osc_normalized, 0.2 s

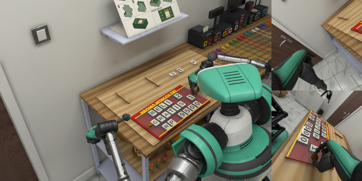R 456 -264 889, 1 1 -100, 20 98 1, 9, tips 14 31 123, 20 65 125, 7 45 62, -10 43 56, -22 42 51. L 417 417 982, -1 1 -100, -100 1 1, 72, tips 15 12 123, 15 -106 124, 6 -44 74, -10 -40 66, -21 -39 60. Base. Camera -317 776 1898, 62 -48 -62, -64 -77 -5

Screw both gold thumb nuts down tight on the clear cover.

[0.000, -0.003, 0.001, 0.000, 0.000, 0.000, 1.00, 0.007, 0.032, -0.019, 0.016, -0.042, -0.028, 0.000, 0.000, 0.000, 0.000, 0.000, 0.000, 0.000, 0.000, 0.000, 0.000, 0.000, 0.000, 0.000, 0.000, 0.000, -0.50, 0.000, 0.000, 0.000, 0.000, 0.000, 0.000, 0.000, 0.000, 0.000, 0.000, 0.000, 0.000, 0.000, 0.000, 0.000, 0.000, 0.000, 0.000]
